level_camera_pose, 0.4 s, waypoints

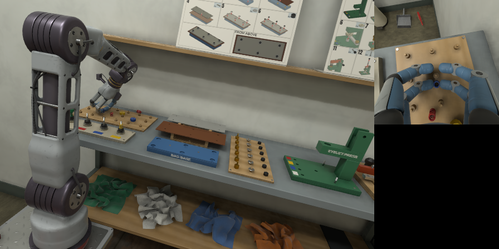R -349 365 975, -47 86 18, 37 1 93, 8, tips 18 -12 131, 18 12 131, -18 13 131, -18 -13 132. Base. Camera 379, 6 36 93, 99 -15 0
R413591494453586518537501593008t500500500i500500500m500500500r500500500 B500500500

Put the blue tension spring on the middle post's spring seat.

R413590494453586518537501593003t500501498i500495497m500495497r500506496
